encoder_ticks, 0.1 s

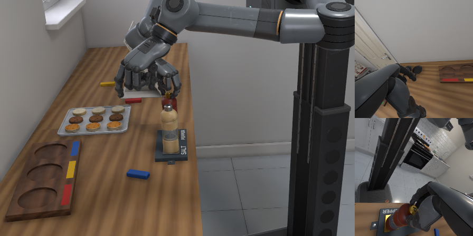R joints 65 59 -83 107 116 -60 -83, 429 -100 1032, 0 0 -100, -65 76 0, 28, tips 17 25 123, 26 69 125, 6 69 125, -13 40 67. L joints 25 77 -25 117 51 -69 72, 600 337 1222, 7 -19 -98, -91 -42 1, 46, tips 17 -4 124, 27 -88 125, 6 -44 75, -13 -40 66. Torso joints 869. Base. Camera 751 1391 1610, -21 -89 -41, -97 25 -6
2792,2717,1101,3270,3372,1361,1100,28,17,25,123,26,69,125,6,69,125,-13,40,67,2332,2926,1763,3377,2630,1261,2870,46,17,-4,124,27,-88,125,6,-44,75,-13,-40,66,869,0,0,2048

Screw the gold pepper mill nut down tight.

2826,2629,1092,3191,3386,1198,901,28,17,25,123,26,69,125,6,69,125,-13,40,66,2331,2927,1764,3378,2631,1261,2870,46,17,-3,124,27,-88,125,6,-44,75,-13,-40,67,869,0,0,2048
